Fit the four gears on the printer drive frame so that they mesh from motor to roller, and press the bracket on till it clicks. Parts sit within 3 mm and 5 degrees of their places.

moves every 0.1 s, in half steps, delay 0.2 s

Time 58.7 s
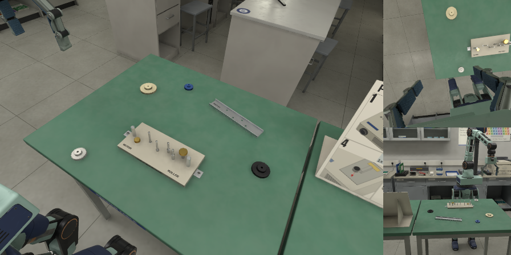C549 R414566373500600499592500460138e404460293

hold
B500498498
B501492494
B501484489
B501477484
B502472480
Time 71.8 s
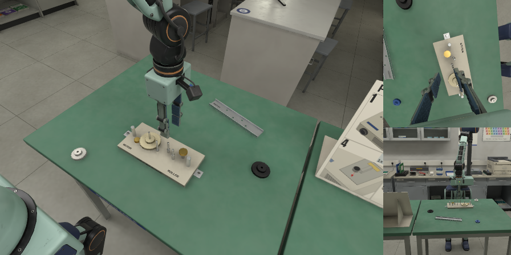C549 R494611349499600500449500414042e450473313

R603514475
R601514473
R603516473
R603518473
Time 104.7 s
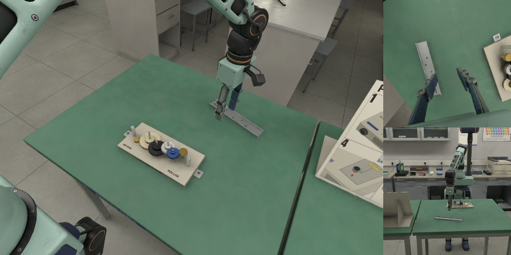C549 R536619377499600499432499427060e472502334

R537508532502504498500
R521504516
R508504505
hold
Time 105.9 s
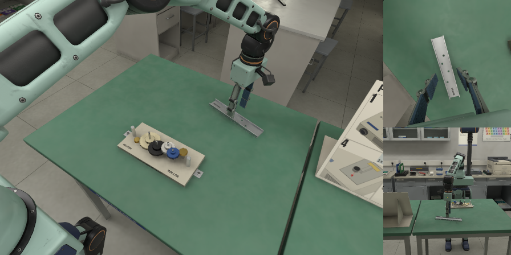C549 R546627387500600500429500430060e482521338

R500532500
R502516500
hold
hold
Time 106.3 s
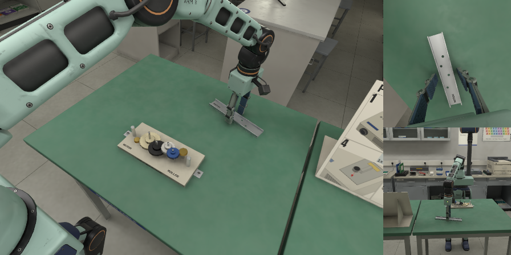C549 R546635387500600500429500430060e483526339

R500498500500498500460
R500500500500498500460
R500500500500500500460
R500500500500502500460
R500500500500500500490
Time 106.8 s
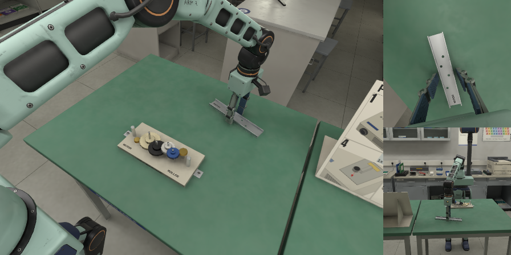C549 R546635387500600500430500429048e483527339

R500500500500500500490
R500500500500500500490
hold
hold
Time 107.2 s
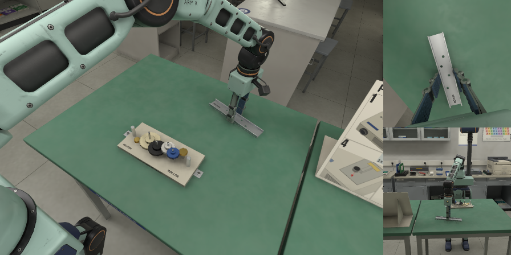C549 R546635387500600500429500429039e483526339

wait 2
R498476498
R492454495
R475440486500498500500
R456442472498496500500
R437450460498494500500
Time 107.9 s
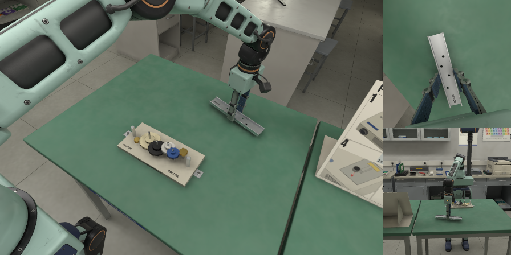C549 R546630387500600501429500429039e482522339

R420460450498490502500
R413468446500490502500
R413472444500490502500
R411476441498490502500
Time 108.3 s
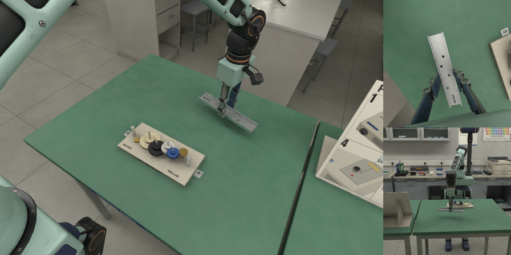C549 R535620380501600500432501427039e471503335

R413482444498490502500
R413488444498490502500
R411492443498490502500
R411496443498490502500
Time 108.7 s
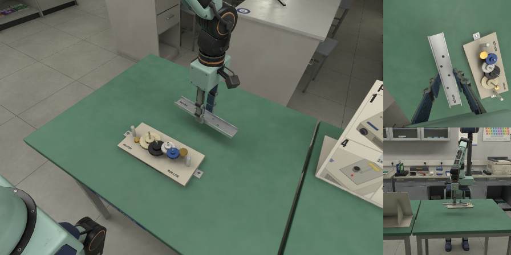C549 R514614366501600501439501421039e460486327

R413498446498490502500
R418500448498492502500
R424504453498492502500
R447512465
